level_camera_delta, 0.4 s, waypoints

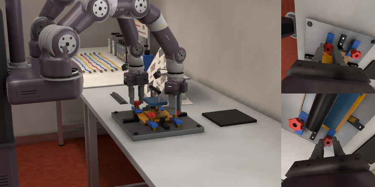R 128 511 1668, 0 100 0, 49 0 87, 31. L -25 510 1813, 0 100 0, 93 0 38, 31. Base. Camera 592, 0 26 97, 100 1 0

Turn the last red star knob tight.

R500500501501547500469 L501500499500548499470 B500500500
